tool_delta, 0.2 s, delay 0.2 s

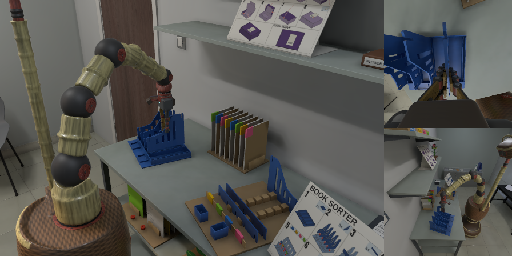R -140 766 1564, 0 100 1, 39 1 -92, 3. Base. Camera 917, 0 44 90, 100 1 0

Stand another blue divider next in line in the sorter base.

R502499516499499501497 B500500500
